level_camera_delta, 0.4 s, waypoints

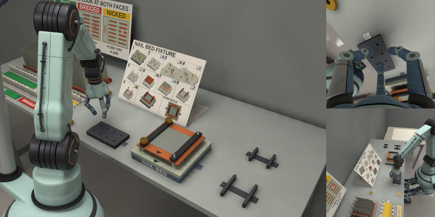R -292 766 1114, 1 100 0, 100 -2 -3, 41, tips 0 -29 146, 25 14 146, -25 15 146. Base. Camera 853, -2 56 83, 100 4 0

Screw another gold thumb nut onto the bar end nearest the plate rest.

R404519525499447501499t500500500i500500500m500499500 B500500500
